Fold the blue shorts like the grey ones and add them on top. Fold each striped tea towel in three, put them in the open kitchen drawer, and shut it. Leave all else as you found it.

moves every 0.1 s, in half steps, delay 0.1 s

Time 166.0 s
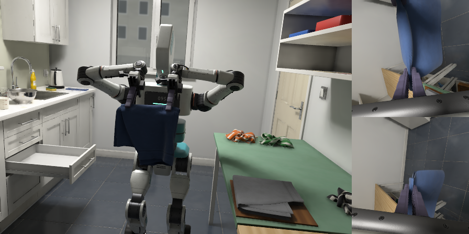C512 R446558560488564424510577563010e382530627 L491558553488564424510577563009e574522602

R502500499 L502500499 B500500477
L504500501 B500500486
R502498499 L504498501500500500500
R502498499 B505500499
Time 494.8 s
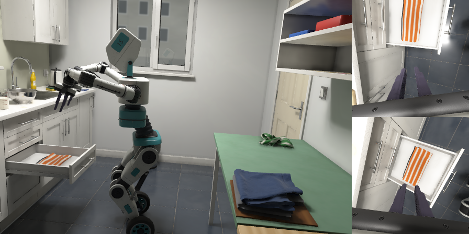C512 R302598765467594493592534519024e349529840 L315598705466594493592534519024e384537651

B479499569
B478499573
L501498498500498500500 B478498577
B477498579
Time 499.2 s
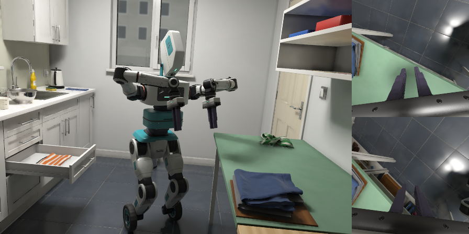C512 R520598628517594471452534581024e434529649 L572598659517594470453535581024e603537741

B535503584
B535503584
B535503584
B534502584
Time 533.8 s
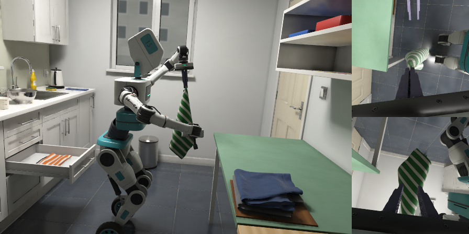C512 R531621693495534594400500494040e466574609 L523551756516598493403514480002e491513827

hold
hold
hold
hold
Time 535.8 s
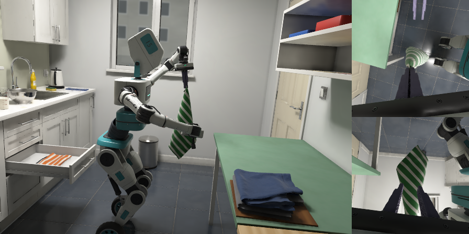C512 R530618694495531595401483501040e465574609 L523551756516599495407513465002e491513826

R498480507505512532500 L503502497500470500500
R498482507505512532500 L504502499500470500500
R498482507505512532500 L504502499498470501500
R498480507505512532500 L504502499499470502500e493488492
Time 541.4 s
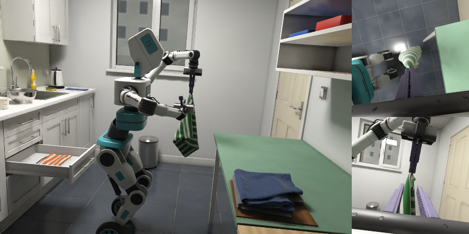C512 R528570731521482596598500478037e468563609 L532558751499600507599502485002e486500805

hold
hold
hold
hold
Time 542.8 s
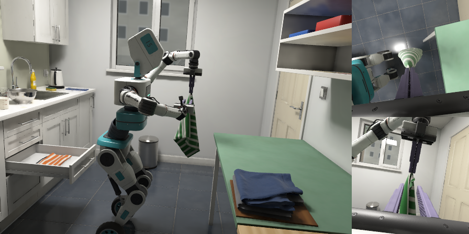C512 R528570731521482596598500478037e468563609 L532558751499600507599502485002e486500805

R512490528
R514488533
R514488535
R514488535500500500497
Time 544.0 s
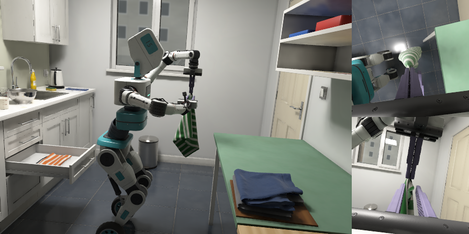C512 R533565748521482596598500479031e481566619 L532558751499600507599502485002e486500805

hold
hold
R500500500500500500492
hold
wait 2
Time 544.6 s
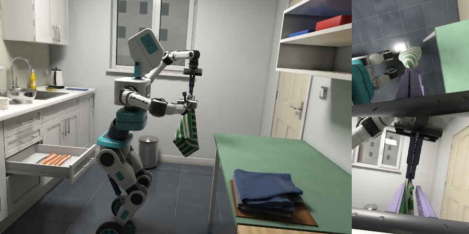C512 R533565748521482596598500478025e481566619 L532558751499600507599502485002e486500805

hold
hold
R500500500500500500492
hold
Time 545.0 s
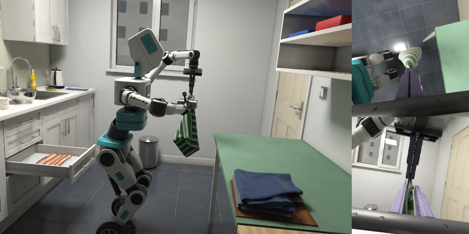C512 R533565748521482596598500478015e481566619 L532558751499600507599502485002e486500805

hold
hold
R500500500500500500493
hold
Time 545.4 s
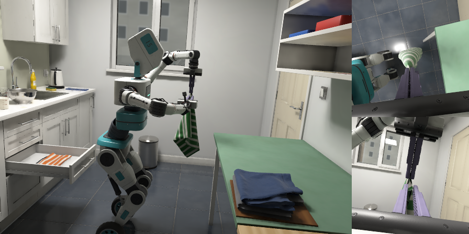C512 R533565748521482596598500478006e481566619 L532558751499600507599502485002e486500805

R500500500500500500503
hold
R500500500500500500495
hold
hold
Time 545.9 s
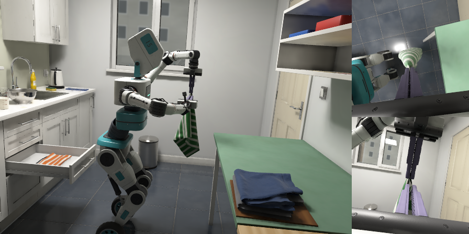C512 R533565748521482596598500478008e481566619 L532558751499600507599502485002e486500805

hold
hold
hold
hold
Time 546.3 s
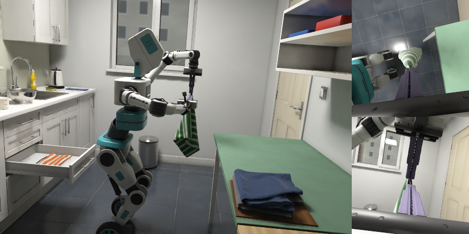C512 R533565748521482596598500479002e481566619 L532558751499600507599502485002e486500805

hold
hold
hold
hold
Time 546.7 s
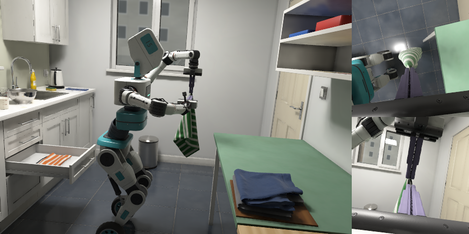C512 R533565748521482596598500479002e481566619 L532558751499600507599502485002e486500805

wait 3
L501498502500500500512
L501496504500500500526
L499494504
hold
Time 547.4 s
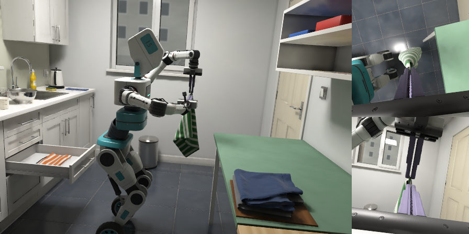C512 R533565748521483596598500478002e481566619 L532558752499600507599502485027e486500805

L501498502
hold
hold
hold
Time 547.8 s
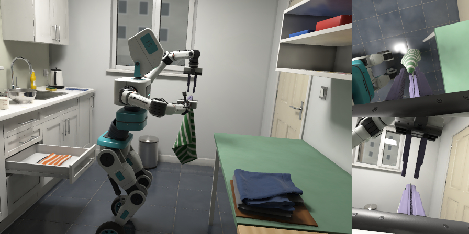C512 R533565748521483596598500478002e481566619 L532557752499600507599502485028e485500805

hold
hold
hold
hold
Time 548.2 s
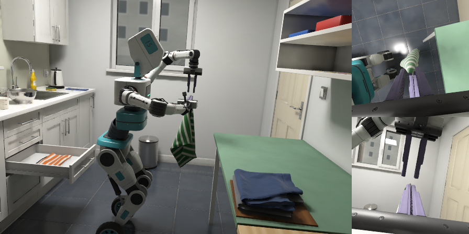C512 R533565748521483596598500478002e481566619 L532557752499600507599502485028e486500805

hold
R499498498496502499500 L502500506498508499500
R498498494491502496500 L502500514495516497500
R496498493484504494500 L504498520491524496500
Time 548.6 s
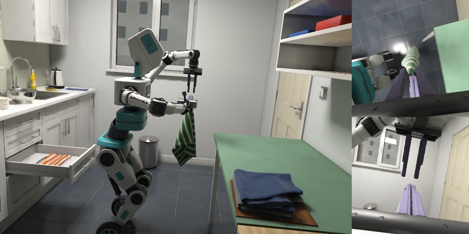C512 R533565747522485596597498477002e480564618 L533557754501600505598501479028e485501808

R494498493482504495500 L505498524488530495500
R495498491479504493500 L506498527488534495500
R495498491479504493500 L505498526488534495500
R497496490479506493500 L505498526489532497500e495516549
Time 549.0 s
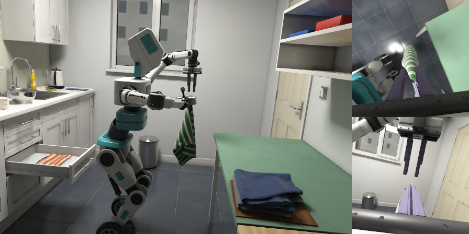C512 R532564745525499597596490475002e477554616 L534557759505600495590494456028e485503820

R495496491479504493500 L505498526489532497503e495518547
R495498489479504492500 L506500527489532497500e495520547
R495498491481504491500 L506498527488534495500e496524545
R497496490481504493500 L503498526488534495500e496526545
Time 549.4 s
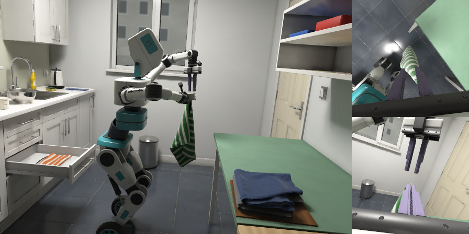C512 R531564743529511595595480474002e474542615 L535556765505599485576486436031e484508830

R497496490479504493500 L503498526489532497500e497526540
R497498488479506493500 L503500526489532497500e498526536
R495498489479504493500 L503504524488532495500e498528536
R495498491479500492500 L504512520490532493500e496528537
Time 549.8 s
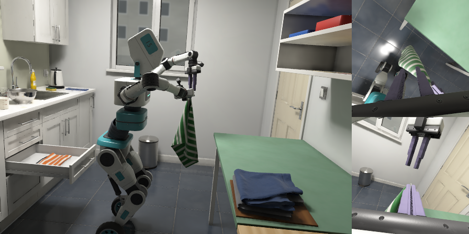C512 R530563740533524591592472474002e468528618 L536557770504597475557478421031e483514838

R495498491477498492500 L503520518488532489500
R495498491477498492500 L503526516490532488500
R495496491477498492500 L503524516490532488503
R495496489477498492500 L504524515488532489500
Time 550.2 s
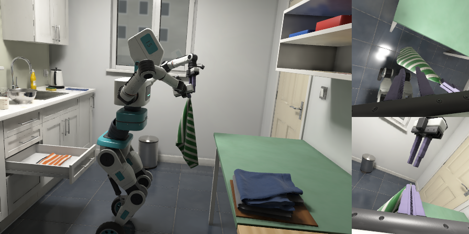C512 R529562738533537587591462482002e462512625 L536561774505594467534467412031e482521846

R497496488477498492500 L503526516488532489500
R497498490477496492500 L503526516490530488500
R495498491477496492500e472460533 L503526516490530488500
R495498489477498492500e473468529 L503524516490532488500
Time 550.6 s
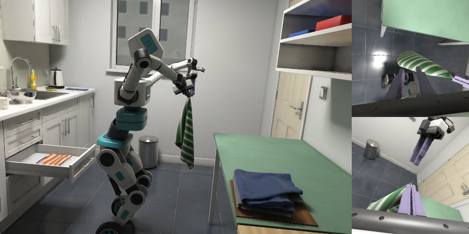C512 R528562736534550580589454491002e455501633 L537567778504591458510458410034e481529853

R497496488479498492500e471470529 L503524516490532488500
R497496488479498492500e473470531 L501526516488532489500
R497496488477496492500e475474530 L500526515488532489500
R495496489477494492500e482480526 L501530512488530487500
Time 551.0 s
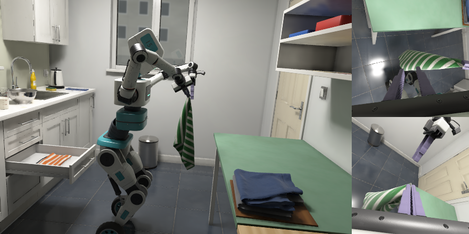C512 R527561733536560571586448501002e449495640 L537573781501587450484451415034e479536858

R495498491477490494500e490486522 L500536508487528483500
R495498491478488496500e497490520 L500538506486526481500
R495498491479488498500e500494515 L500540506486526481503
R495496491479488498500e503494512 L499540504487528483500
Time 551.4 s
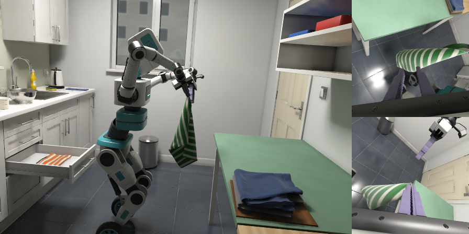C512 R526560731533570563583447516002e447493644 L537581783501581441460446426034e476544862

R497498490478488496500e505496511 L497540505487528483500
R497498488478488496500e507498508 L497540505486526481500
R495498489479488498500e509500508 L498540507484526482504
R495496489479490498500e509500508 L498540507487526483500
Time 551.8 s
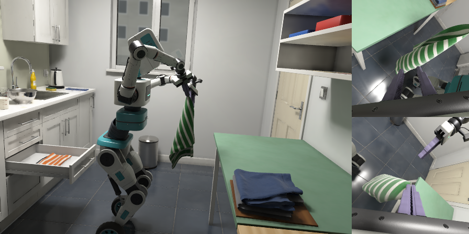C512 R525560729529579554580449532002e449492646 L537590784498574433439446442038e473550865

R497498488476490496500e510500507 L500540506487528483500
R495496489476488496500e515500508 L497540505486528481500
R495496491479488498500e516502506 L498540507484526482500
R495496491481486499500e522506504 L497538505484524482500
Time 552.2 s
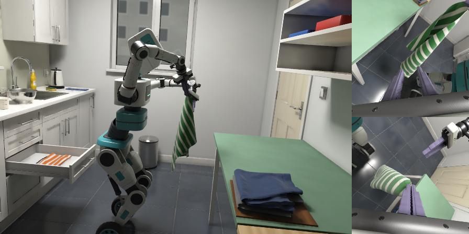C512 R524559726527587541575454547002e452492647 L536599785493567426422450462038e473555866

R497498488482484501500e528508502 L498538501484522480500
R497498488480482504500e534512501 L498538499483522478500
R495498491481480506500e537514504 L499536498483520476503
R495498491483480505500e537514504 L499536496481520476500
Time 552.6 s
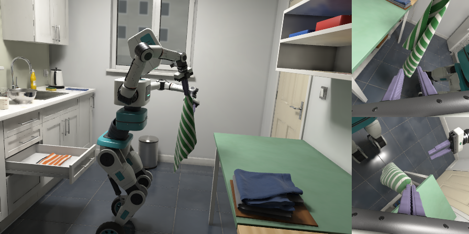C512 R524559724520593532569463563002e458495648 L536607785490558419410460482038e473560866

R495498489483482505500e535514505 L497536497481520476500
R495498489483482505500e536514508 L497538497481520478500
R495496491483480505500e535514513 L498538499481520478500
R497496490483480507500e528508519 L498536499481520476500
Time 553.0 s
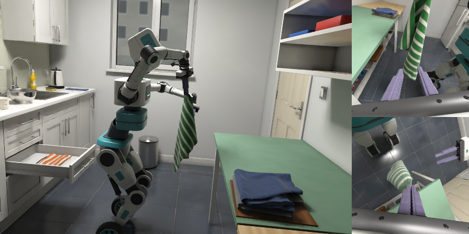C512 R522558722513597522560475576002e466498649 L535615784486548413403475501041e475565865

R497498488481482507500e520502525 L497536497481518476500e514536490
R495498489481482506500 L497536497481518476500e516544485
R495496489483482505500 L496536499481518478500e514546483
R497496490487484504500 L498530499486516481500e514540483
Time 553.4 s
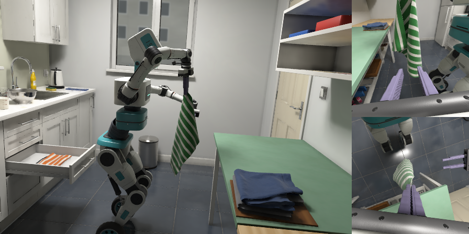C512 R522557719506599510549488586002e470497655 L535623784481537409402493518041e478573862

R498498492488488503500 L498524499490512486500e511532487
L500512500494506493500e506516492
R500500500498498501500 Le501506498
hold
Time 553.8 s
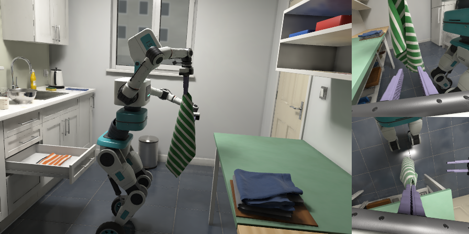C512 R521557718505600505545493589002e471498657 L535626784478534408403500523041e480578860

hold
hold
hold
hold
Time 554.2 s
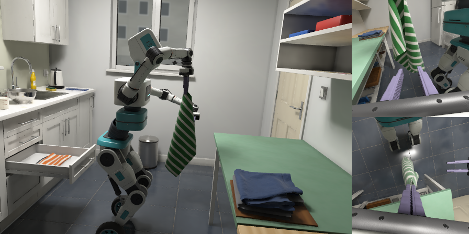C512 R521557718504600505545493589002e471498657 L534626784478534408403500523041e480578860

hold
hold
hold
hold
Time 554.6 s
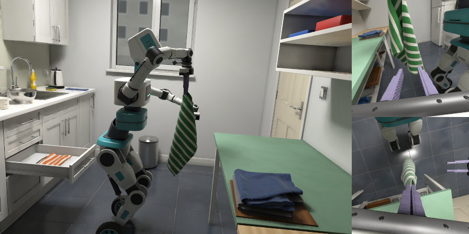C512 R521557718504600505545493589002e471498657 L534626784478534408403500523041e480578860

hold
hold
hold
hold
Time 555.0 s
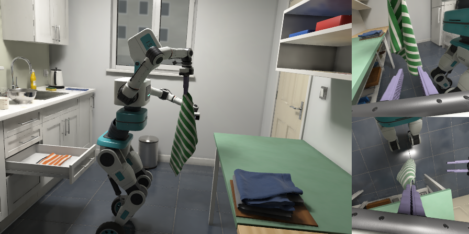C512 R521557718505600505545493589002e471498657 L534626784478534408403500523041e480578860

hold
hold
hold
hold
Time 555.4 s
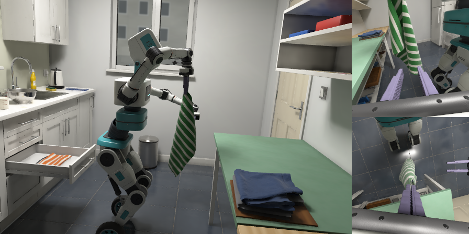C512 R521557718505600505545493589002e471498657 L534626784478534408403500523041e480578860

hold
hold
hold
hold
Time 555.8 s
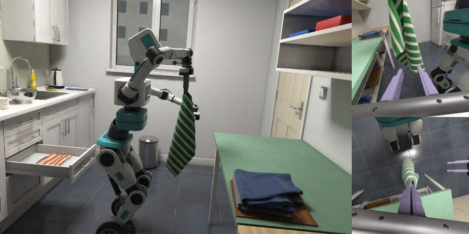C512 R521557718505600505545493589002e471498657 L534626784478534408403500523041e480578860

hold
hold
hold
hold
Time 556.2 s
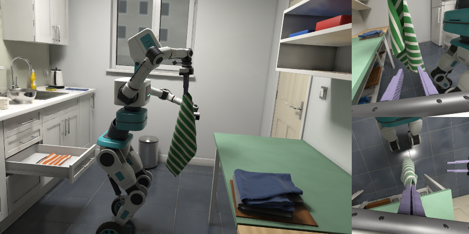C512 R521557718505600505545493589002e471498657 L534626784478534408403500523041e480578860

hold
hold
hold
hold
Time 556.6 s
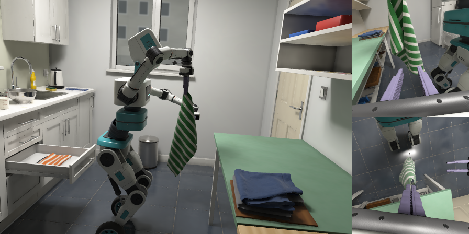C512 R521557718505600505545493589002e471498657 L534626784478534408403500523041e480578860

hold
hold
hold
hold
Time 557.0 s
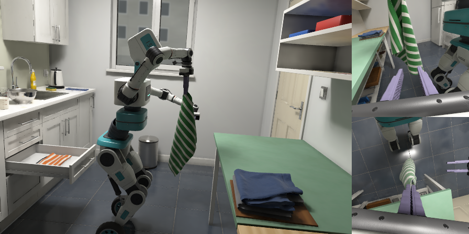C512 R521557718505600505545493589002e471498657 L534626784478534408403500523041e480578860

hold
hold
hold
hold
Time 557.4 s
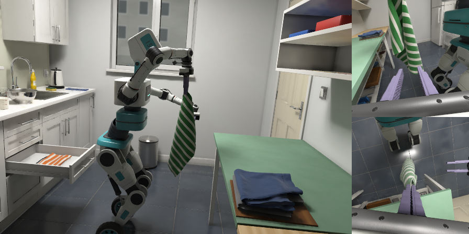C512 R521557718505600505545493589002e471498657 L534626784478534408403500523041e480578860

hold
hold
hold
hold
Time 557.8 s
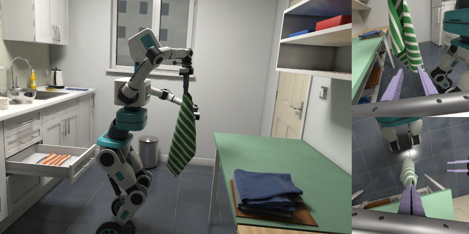C512 R521557718505600505545493589002e471498657 L534626784478534408403500523041e480578860

hold
hold
hold
hold
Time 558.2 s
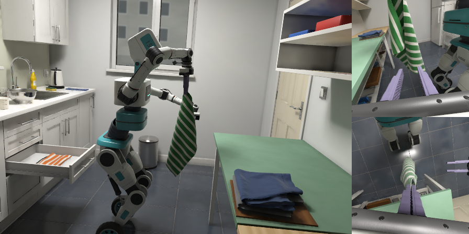C512 R521557718505600505545493589002e471498657 L534626784478534408403500523041e480578860

hold
hold
hold
hold
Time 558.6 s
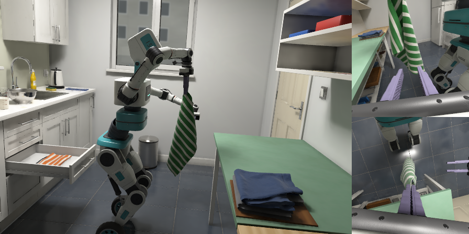C512 R521557718505600505545493589002e471498657 L534626784478534408403500523041e480578860

hold
hold
hold
hold
